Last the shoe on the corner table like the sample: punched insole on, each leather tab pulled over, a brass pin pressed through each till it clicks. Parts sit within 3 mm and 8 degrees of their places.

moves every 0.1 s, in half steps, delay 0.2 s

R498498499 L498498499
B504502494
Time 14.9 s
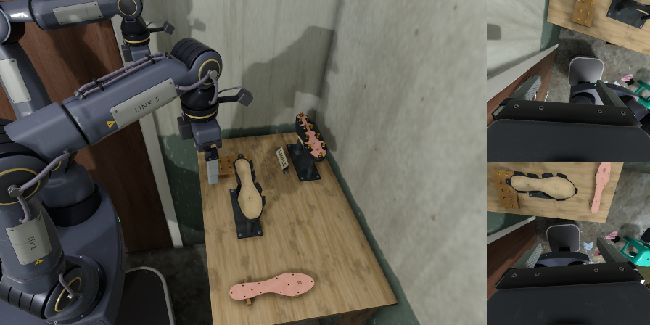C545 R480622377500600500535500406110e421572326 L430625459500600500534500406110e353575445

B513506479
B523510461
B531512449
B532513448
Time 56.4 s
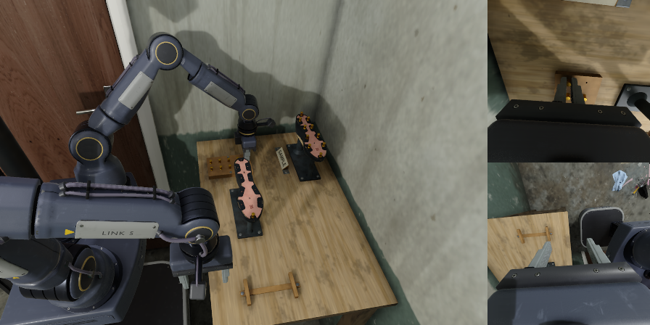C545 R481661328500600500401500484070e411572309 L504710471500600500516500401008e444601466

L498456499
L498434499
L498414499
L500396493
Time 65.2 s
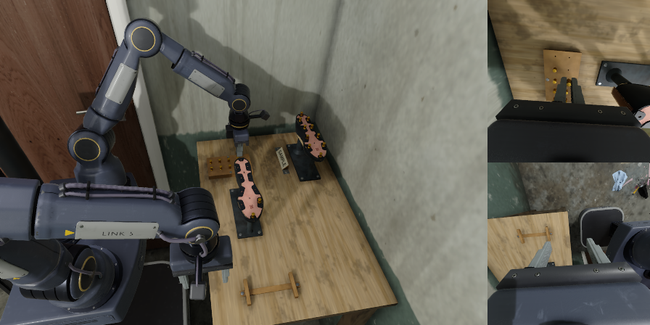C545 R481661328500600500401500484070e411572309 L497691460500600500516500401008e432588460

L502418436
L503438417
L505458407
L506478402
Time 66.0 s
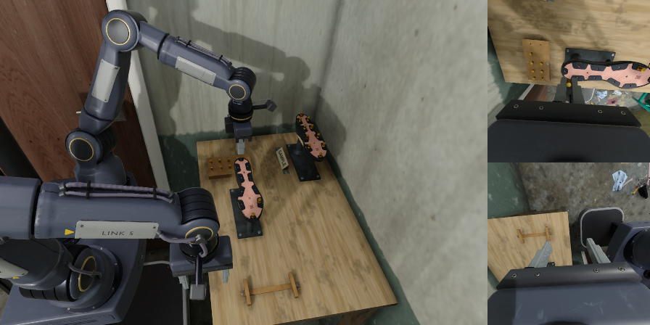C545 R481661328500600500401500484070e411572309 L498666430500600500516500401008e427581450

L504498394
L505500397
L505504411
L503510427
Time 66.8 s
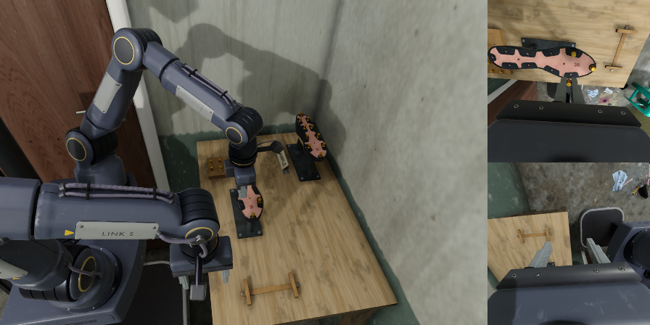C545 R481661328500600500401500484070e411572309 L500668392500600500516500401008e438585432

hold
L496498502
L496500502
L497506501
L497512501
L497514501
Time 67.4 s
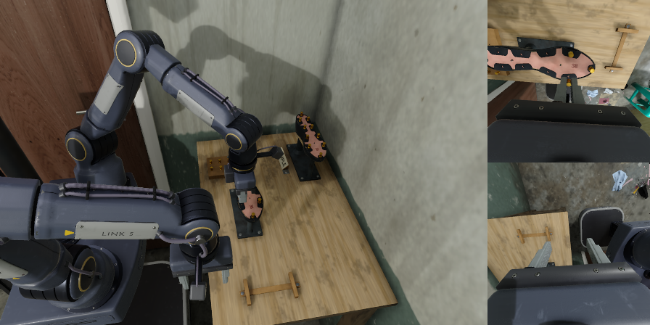C545 R481661328500600500401500484070e411572309 L500671391500600500516500401008e438585432

L497514501
L497516501
L497518501
L497522501
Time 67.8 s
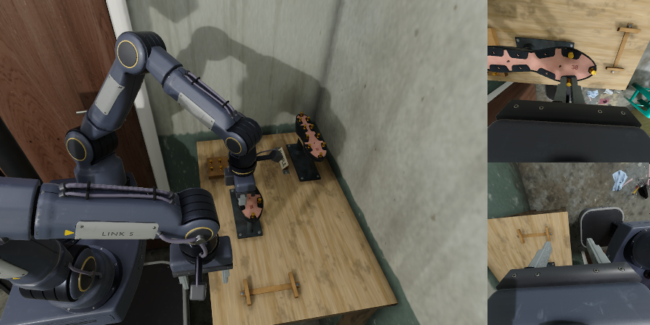C545 R481661328500600500401500484070e411572309 L500674391500600500516500401008e439586431

L497524501
hold
L497518501
hold
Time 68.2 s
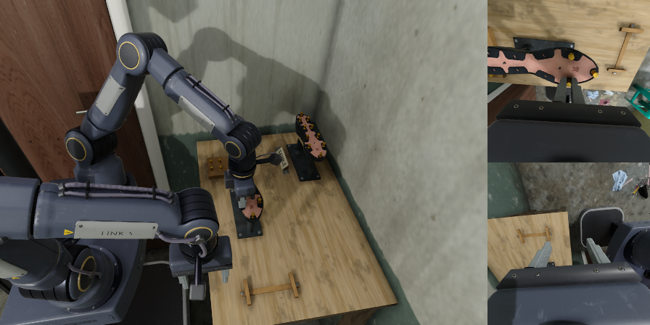C545 R481661328500600500401500484070e411572309 L500676391500600500516500401008e440586431

hold
L497508501
L497500501500500500512
L497498501
L497498501500500500500
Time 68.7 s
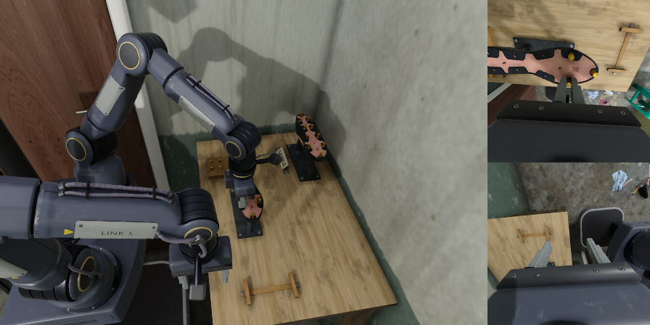C545 R481661328500600500401500484070e411572310 L500676391500600500516500401008e440586431

hold
hold
hold
L497494501
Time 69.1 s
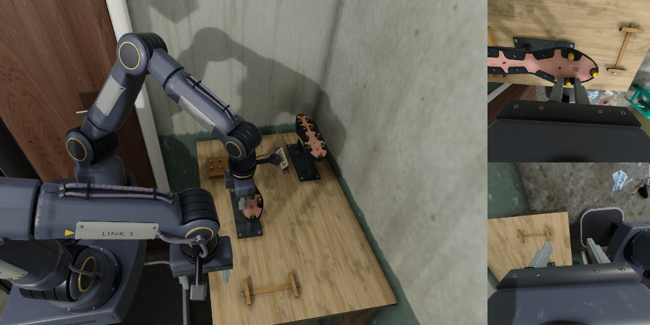C545 R481661328500600500401500484070e411572309 L500676391500600500516500401020e440586431

L498478503
L498464506
L496464519
L493472542
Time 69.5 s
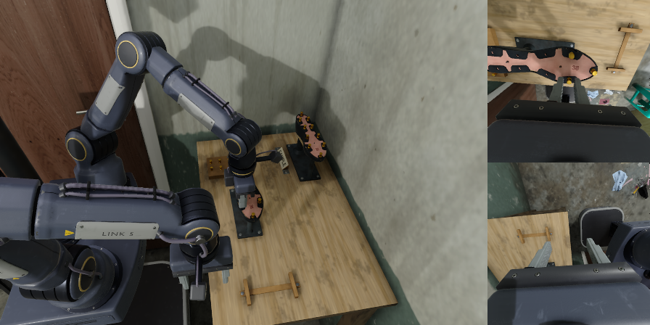C545 R481661328500600500401500484070e411572309 L500673391500600500516500401020e439586431

L492486572
L492496594
L488498606
L489498609
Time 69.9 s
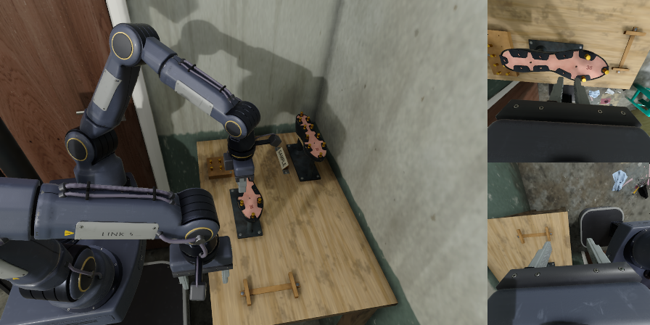C545 R481661328500600500401500484070e411572309 L499668399500600500516500401020e435583437

L489498611
L488500613
L488500610
L488500606
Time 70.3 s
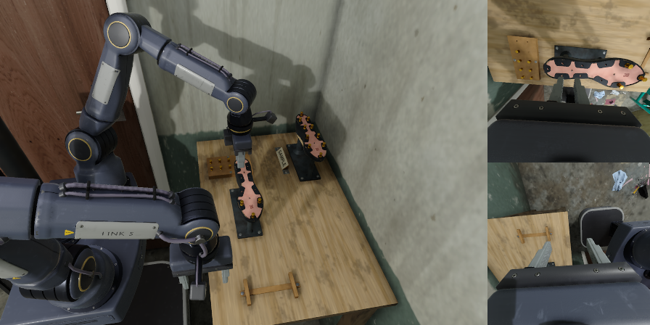C545 R481661328500600500401500484070e411572309 L498668426500600500516499401020e429581447

L489508611
L489518609
L490538597
L491558588
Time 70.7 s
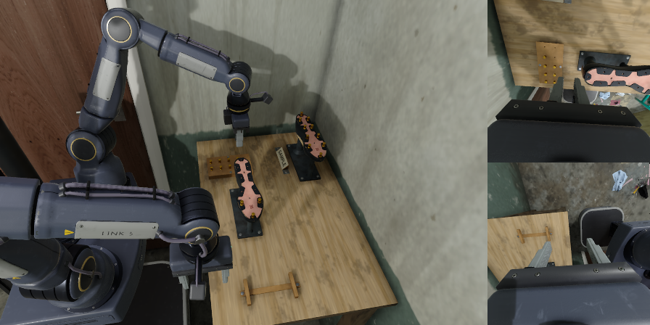C545 R481661328500600500401500484070e411572309 L497669447500600499516499401020e424582456

L494578566e526530532
L495596547
L496602524
L497600508
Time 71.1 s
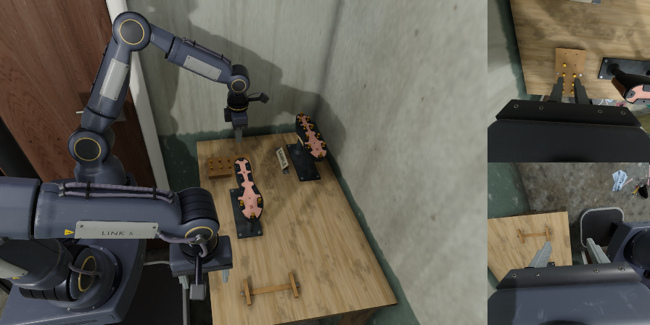C545 R481661328500600500401500484070e411572309 L496681466500600500516500401020e427586462

L499586502
L498566499
L497546501
L498530499
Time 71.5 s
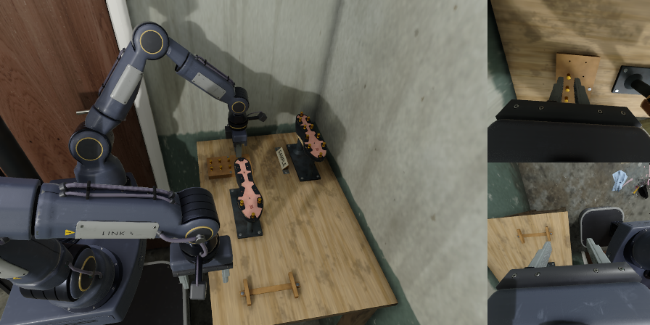C545 R481661328500600500401500484070e411572309 L496703469500600500516500401020e436593466

L498514499
L498504499
hold
L498498499500500500480
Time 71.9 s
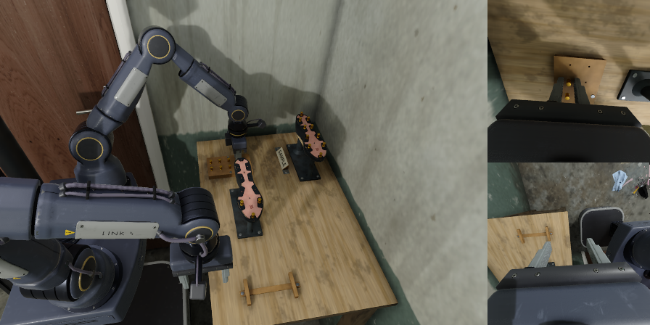C545 R481661328500600500401500484070e411572309 L496710469500600500516500401020e439597466

hold
hold
hold
hold
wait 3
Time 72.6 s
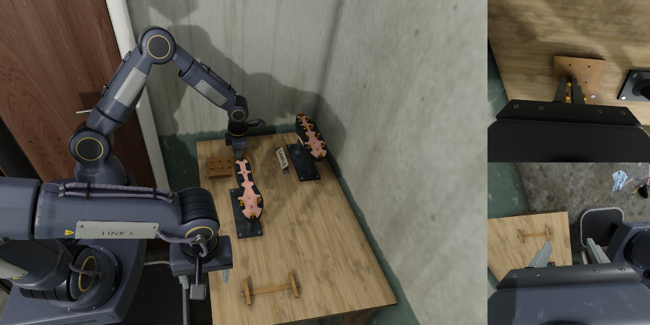C545 R481661328500600500401500484070e411572309 L496710469500600500516500401008e439597466

L500488500
L499478502
L497468501
L498458499
L500434500
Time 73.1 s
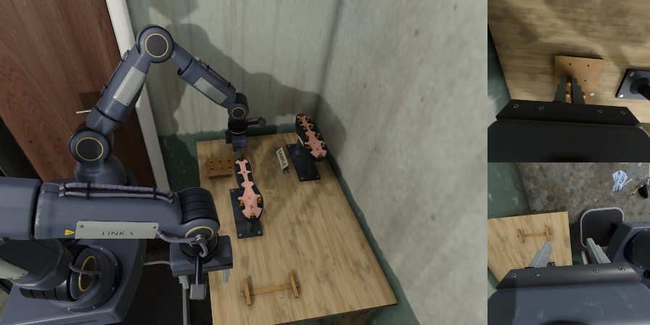C545 R481661328500600500401500484070e411572309 L496707469500600500516500401008e438596466

L498412499
L500396493
L502392482
L508398464
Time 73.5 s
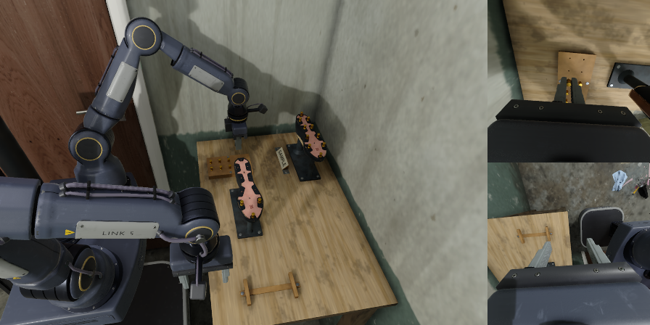C545 R481661328500600500401500484070e411572309 L496692469500600500516500401008e432590465

L511408445
L516432424
L521450408
L524472398
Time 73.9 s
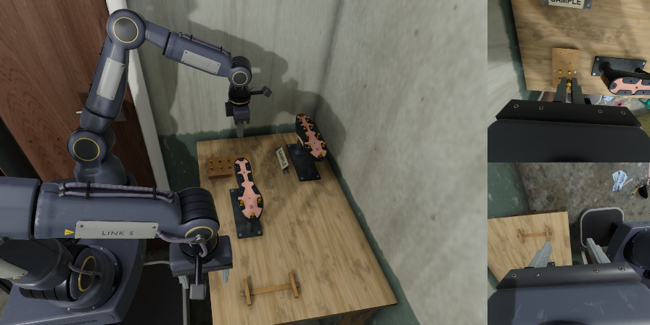C545 R481661328500600500401500484070e411572309 L498671460500600500516500401008e425584460

L524486393
L523496392
L524498393
L527500390
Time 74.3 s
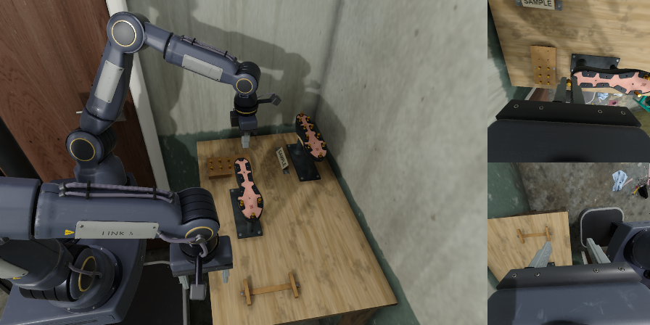C545 R481661328500600500401500484070e411572309 L502666440500600500516500401008e428583453

L524500393
L520502403
L517508422
L511520452
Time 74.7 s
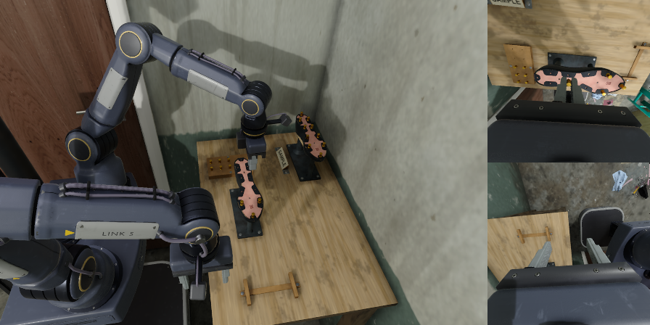C545 R481661328500600500401500484070e411572309 L508666414500600500516500401008e436585443

L505528475
L500520493
L498508499
hold
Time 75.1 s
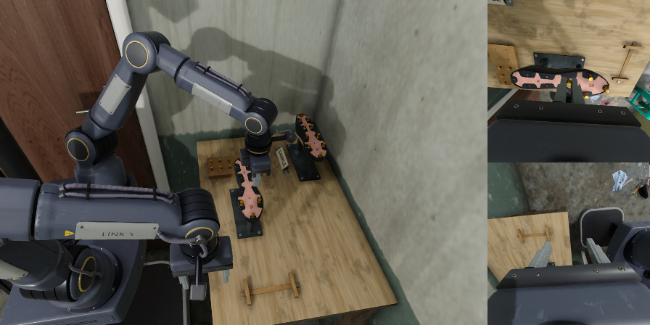C545 R481661328500600500401500484070e411572309 L510670404500600500516500401008e441588436

L497498501
hold
L497504501
L497510501
L497512501
L497512501
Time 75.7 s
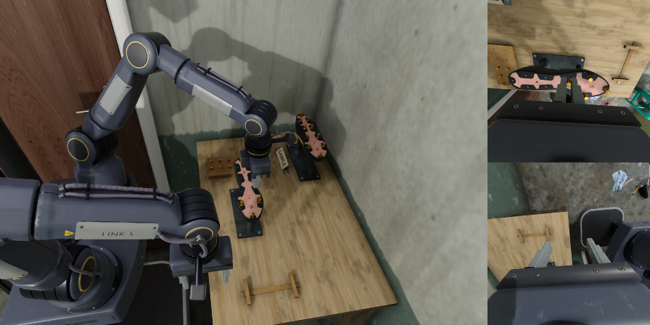C545 R481661328500600500401500484070e411572309 L510671404500600500516500401008e442588436

L497516501
L497520501
L497522501
L497524501
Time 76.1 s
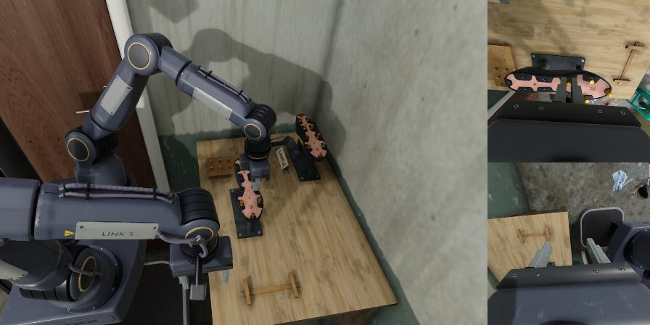C545 R481661328500600500401500484070e411572309 L510674404500600500516500401008e443589436

L497520501
hold
hold
L497506501
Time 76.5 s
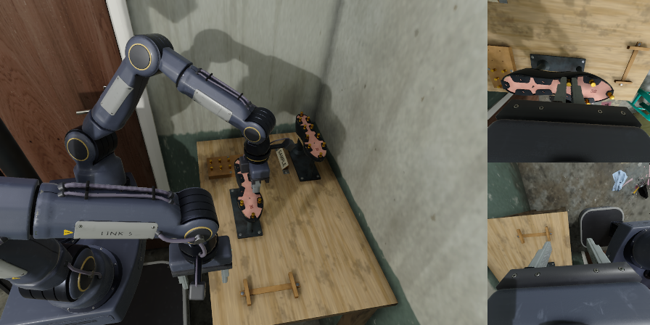C545 R481661328500600500401500484070e411572309 L510676404501600500516500401008e443589436

L497498501501500503512
L497496501
hold
hold
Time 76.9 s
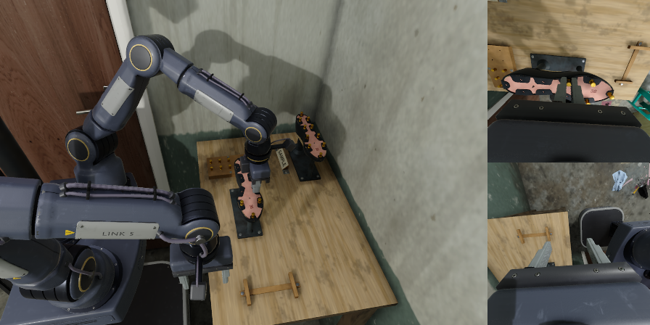C545 R481661328500600500401500484070e411572309 L510676404499600500516500401009e443589436

L497496501
L499482502
L498466503
L492462516
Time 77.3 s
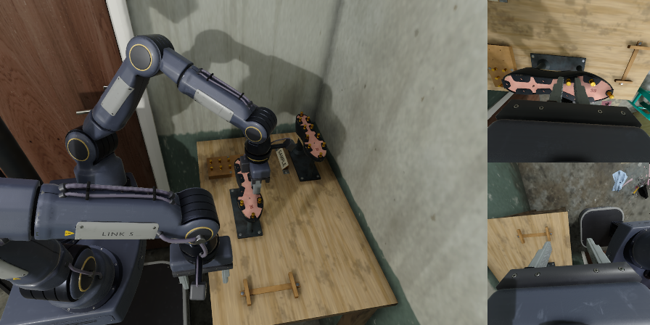C545 R481661328500600500401500484070e411572309 L510675404499600500516500401020e443589436

L483470532
L473484557
L467494577e463484550
L461498592
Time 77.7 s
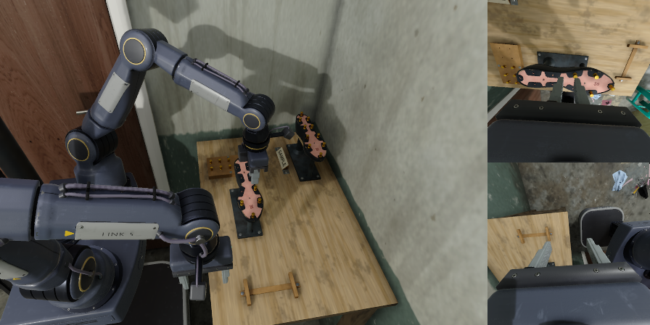C545 R481661328500600500401500484070e411572309 L508668409500600500516500401020e440587438

L460500594
L458500597
L458502597
L459514593
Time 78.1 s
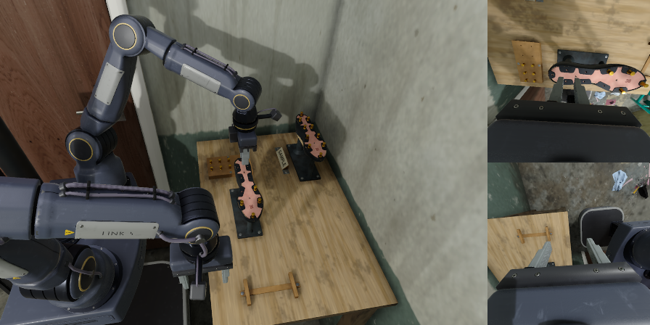C545 R481661328500600500401500484070e411572309 L500668429500600500516500401020e431583449

L461528589
L465548580
L470568569
L479584549
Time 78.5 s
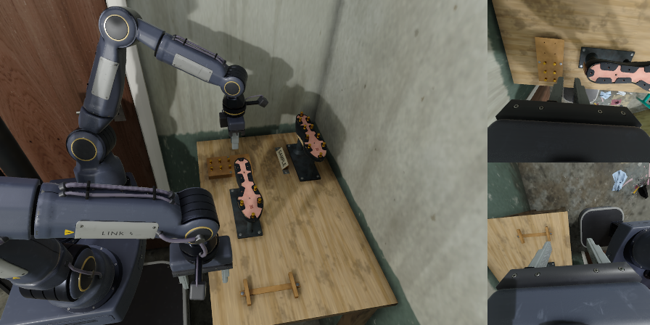C545 R481661328500600500401500484070e411572309 L493673449500600500516500401020e423581457

L486594531
L493596514
L495592504
L497576501
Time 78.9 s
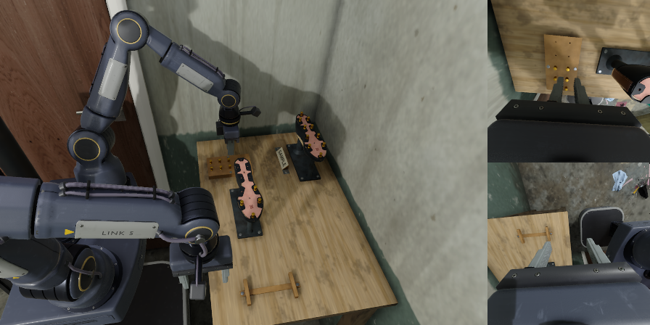C545 R481661328500600500401500484070e411572309 L489692459499600500516500401020e426585461

L498556499
L498540499499500497500
L498528499
L498514499
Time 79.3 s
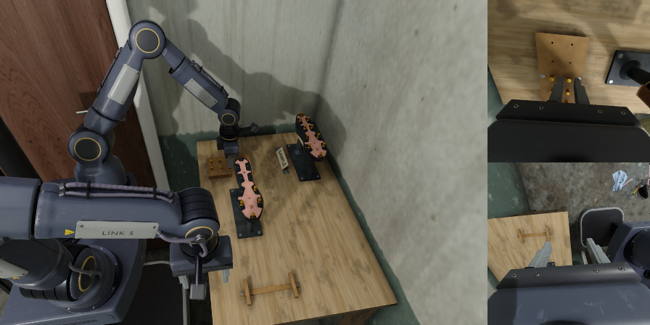C545 R481661328500600500401500484070e411572309 L489707459499600500516500401020e435591462

hold
hold
L497498501500500500480
hold
hold
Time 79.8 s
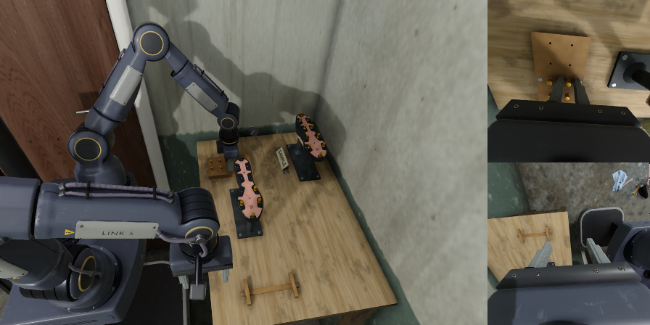C545 R481661328500600500401500484070e411572309 L489710459500600500516500401020e437593463

hold
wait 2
L500490500
L498478499
L498470499
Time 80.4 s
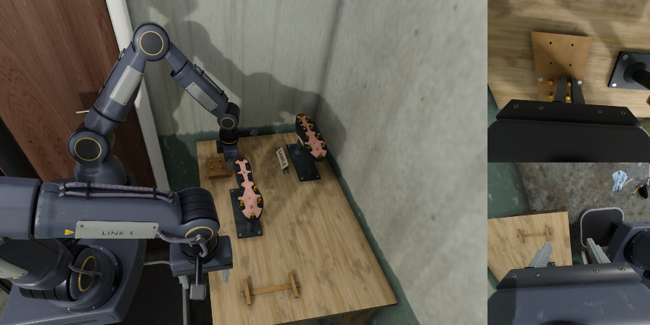C545 R481661328500600500401500484070e411572309 L489710459500600500516500401008e437593463

L498464499
L498444499
L498424499
L499406497
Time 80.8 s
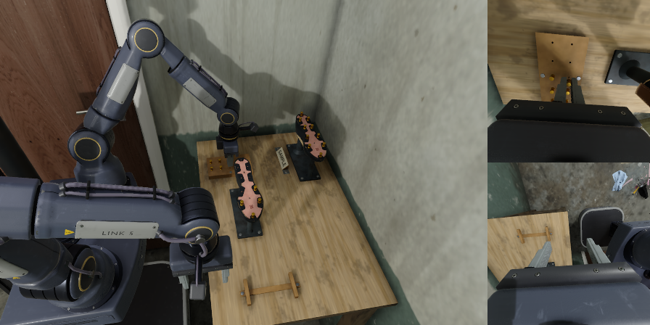C545 R481661328500600500401500484070e411572309 L489705459500600500516500401008e434590462

L501400491
L504398476
L508406460
L512420440
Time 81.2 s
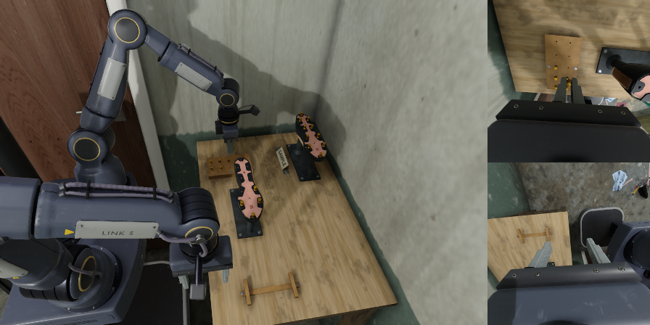C545 R481661328500600500401500484070e411572309 L489689459501600500516500401008e424583461

L514440422
L519460409
L520476403
L521490398
